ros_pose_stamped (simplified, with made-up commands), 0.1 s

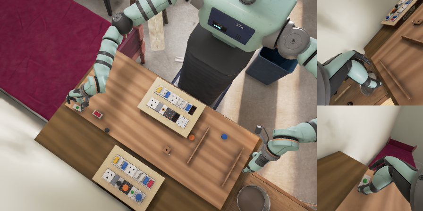R 702 -410 71, 52 7 -85, 14 -99 0, 38, tips 13 4 104, 13 74 105, 5 36 63. L 512 350 170, 1 0 -100, -100 1 -1, 36, tips 13 -6 104, 13 -73 105, 5 -37 63. Base. Camera 708 57 1107, -20 -14 -97, -55 83 0
right_pose: {position: {x: 0.7025, y: -0.4096, z: 0.0713}, orientation: {x: -0.959, y: -0.065, z: -0.273, w: 0.020}}
right_gripper: {position: 0.0382}
right_thumb: {thumb_x: 0.0126, thumb_y: 0.0044, thumb_z: 0.1043}
right_index: {index_x: 0.0130, index_y: 0.0739, index_z: 0.1050}
right_middle: {middle_x: 0.0052, middle_y: 0.0365, middle_z: 0.0628}
left_pose: {position: {x: 0.5124, y: 0.3499, z: 0.1699}, orientation: {x: -0.705, y: 0.710, z: -0.003, w: 0.001}}
left_gripper: {position: 0.0365}
left_thumb: {thumb_x: 0.0128, thumb_y: -0.0057, thumb_z: 0.1041}
left_index: {index_x: 0.0127, index_y: -0.0730, index_z: 0.1049}
left_middle: {middle_x: 0.0054, middle_y: -0.0365, middle_z: 0.0625}
base: {forward: 0.0000, left: 0.0000, turn_left: 0.000}

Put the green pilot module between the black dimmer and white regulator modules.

right_pose: {position: {x: 0.7025, y: -0.4091, z: 0.0686}, orientation: {x: -0.959, y: -0.065, z: -0.274, w: 0.019}}
right_gripper: {position: 0.0383}
right_thumb: {thumb_x: 0.0126, thumb_y: 0.0043, thumb_z: 0.1040}
right_middle: {middle_x: 0.0052, middle_y: 0.0365, middle_z: 0.0629}
left_pose: {position: {x: 0.5122, y: 0.3501, z: 0.1698}, orientation: {x: -0.705, y: 0.710, z: -0.003, w: 0.001}}
left_gripper: {position: 0.0363}
left_thumb: {thumb_x: 0.0130, thumb_y: -0.0056, thumb_z: 0.1041}
left_index: {index_x: 0.0126, index_y: -0.0731, index_z: 0.1049}
left_middle: {middle_x: 0.0046, middle_y: -0.0365, middle_z: 0.0626}
base: {forward: 0.0000, left: 0.0001, turn_left: 0.000}
